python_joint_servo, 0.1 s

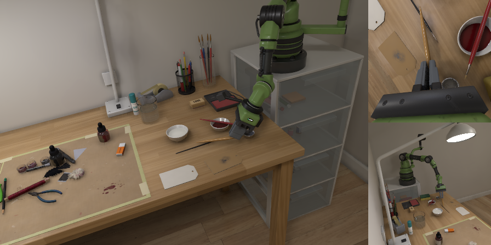R joints -2 89 70 107 -31 155, 397 -65 41, 26 -43 -86, -92 -38 -9, 5. Camera 1116 193 606, -71 -44 -55, -45 88 -13
arm.servo_j([-0.035, 1.560, 1.224, 1.873, -0.540, 2.702])
arm.gripper.move(0.005)

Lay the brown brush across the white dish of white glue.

arm.servo_j([-0.005, 1.495, 1.305, 1.793, -0.524, 2.721])
arm.gripper.move(0.000)
